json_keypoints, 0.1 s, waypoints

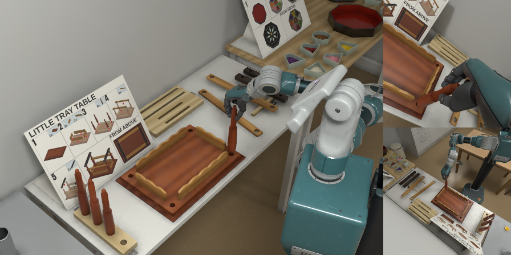R 384 -461 214, 4 2 -100, 94 -35 3, 12, tips 15 33 125, 20 61 126, 3 60 126, -10 40 66, -21 39 60. Base. Camera 66 808 1308, 26 -70 -66, -94 -35 1
{"arm": {"points": [378.8, -463.2, 334.3, 368.5, -455.7, 213.8, 398.8, -466.9, 214.9], "thumb": [15.0, 33.0, 124.6], "index": [20.2, 60.6, 126.2], "middle": [3.4, 60.1, 126.0], "ring": [-9.9, 40.2, 66.4], "little": [-21.3, 39.1, 59.7]}, "base": [0.0, 0.0, 0.000]}

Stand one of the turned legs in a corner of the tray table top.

{"arm": {"points": [378.1, -462.0, 325.0, 373.5, -456.7, 204.8, 392.3, -463.6, 205.5], "thumb": [14.6, 42.1, 122.3], "index": [19.8, 56.6, 125.3], "middle": [3.6, 54.5, 123.6], "ring": [-9.9, 40.2, 66.5], "little": [-21.1, 39.1, 59.8]}, "base": [0.1, -0.4, 0.000]}
